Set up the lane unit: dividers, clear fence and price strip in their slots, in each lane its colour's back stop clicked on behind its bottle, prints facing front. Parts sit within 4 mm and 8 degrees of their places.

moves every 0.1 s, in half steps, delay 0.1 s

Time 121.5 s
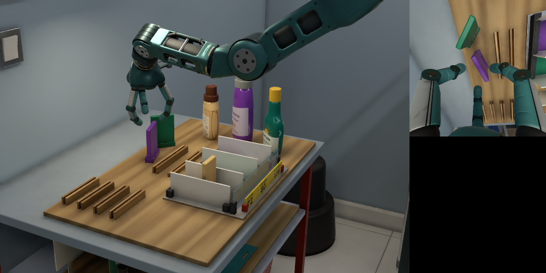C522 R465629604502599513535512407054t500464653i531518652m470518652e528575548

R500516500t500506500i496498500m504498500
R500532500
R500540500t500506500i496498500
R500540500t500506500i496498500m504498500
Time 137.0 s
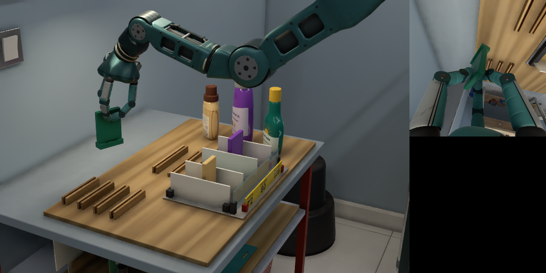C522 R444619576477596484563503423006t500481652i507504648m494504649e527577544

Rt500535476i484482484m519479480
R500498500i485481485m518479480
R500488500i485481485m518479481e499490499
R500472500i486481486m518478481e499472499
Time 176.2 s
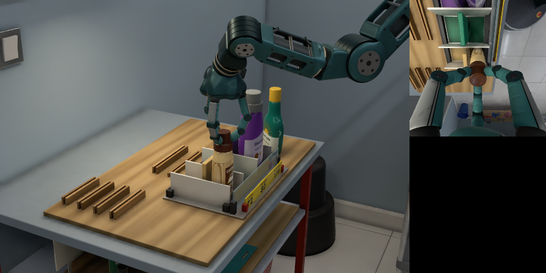C522 R512618542501600499553499415027t500478652i520511652m481511652e583575545

Rt500510495i482492491m517496493
R501498502i482492491m517496493
Ri482492491m517496493
Ri482492491m517496493
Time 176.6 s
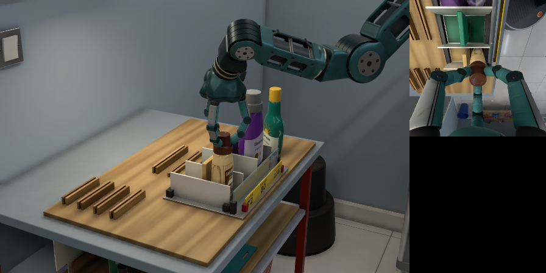C522 R512619542500600499553499415028t500478651i520511652m481511652e583575545

R500500500i482492491m517496493
R500504500i482491491m517496493
R500504500i482491491m517496493
R502504499i482491491m517496493
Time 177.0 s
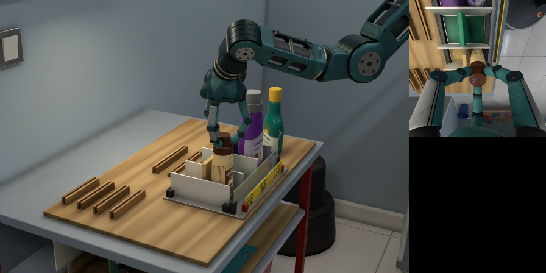C522 R512620542500600499553499415028t500478651i520511652m481511652e583575545

Ri482492491m517496493
R501502502i482492491m517496493
Ri482491491m517496493
Ri482492491m517496493
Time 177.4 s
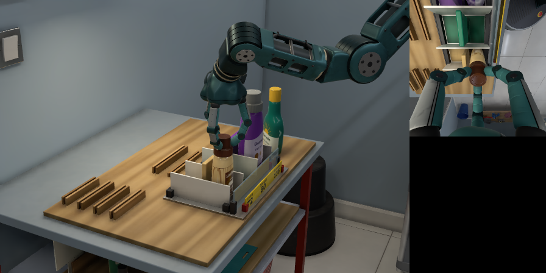C522 R512621542500600499553499415028t500478651i520511652m481511652e583575545

Ri482492491m517496493
Ri482492491m517496493
Rt500494499i503502499m496502499
Rt500490502i506504502m495503501
Rt500487503i508505502m492504502
Rt500487503i508505502m492505502
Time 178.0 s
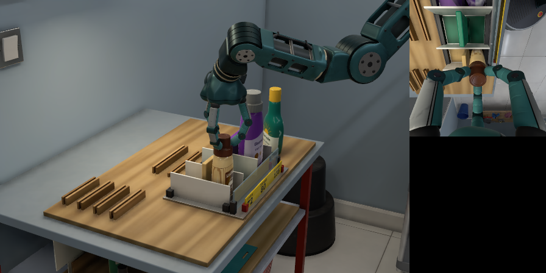C522 R512621543500600499553499415034t500473651i522512652m479512652e583575545

Rt500489501i507504501m492505502
Rt500490500i507504501m493504501
Rt500490500i507504501m493504501
Rt500490500i507504500m494504500
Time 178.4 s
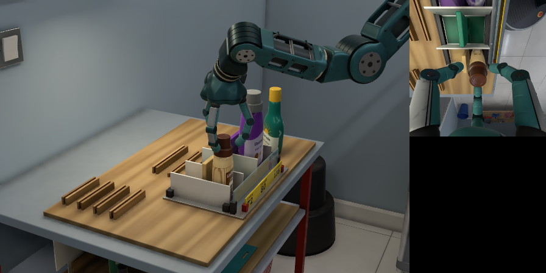C522 R512621543500600499553499415058t500458654i531518654m470517654e583575545

Rt500490500i506503500m494504500
Rt500491499i506503500m494504500
Rt500491499i506503500m494504500
Rt500494499i506503500m494504500
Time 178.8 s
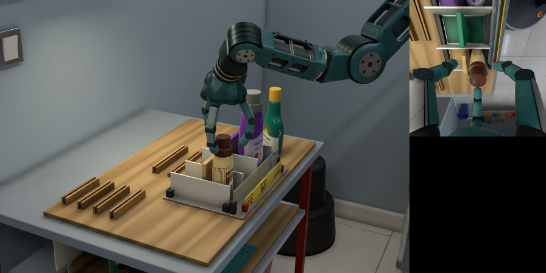C522 R512621543500600499553499415077t500446654i538522654m463522654e583575545

Ri506503499m494503499
R500496500t500503499i494497498m506497498
R499480498t500509500i495497498m505497498
R500460500t500512500
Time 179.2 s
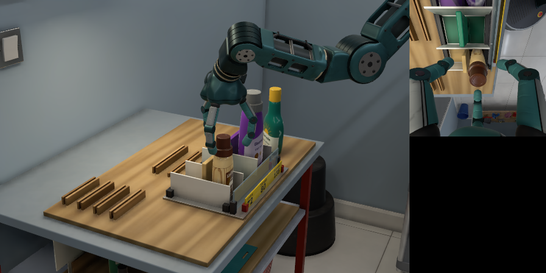C522 R512620543500600499553499415088t500441653i543525654m458524654e583575545

R505448512500502500500t500512500i495497500m505497500
R509446529500504497500t500512500m504498500
R518446554500510494500t500502499i495497499m505497499
R526446581500514494500t500506499i489494498m510494498
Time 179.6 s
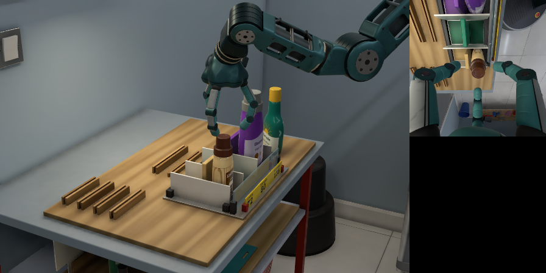C522 R513610545501600499552499414067t500456653i535520653m465520653e582574546

R533452599502516496500t500503500i499500500m501500500
R540460606503516497500t500506499i496497499m504498499
R542468609504516499500t500501501i505503501m495503501
R545474609504516502500
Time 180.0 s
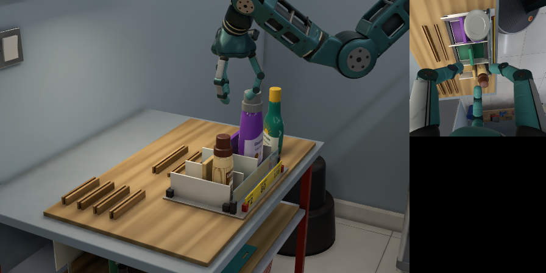C522 R520599566503600499541498409056t500461652i530517652m470517652e582575555

R551484610505518503500t500499501m496502501
R557492607505518503500
R561500606504520505500
R563506602501522504500
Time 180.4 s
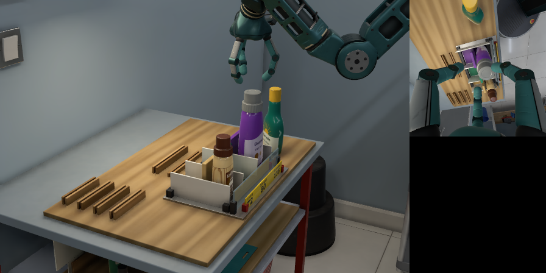C522 R531595590501600502529502404061t500461653i534519653m466519652e587580566

R563512591501524502500
R561520579499524498500
R549528559496522498500
R533534538496518498500
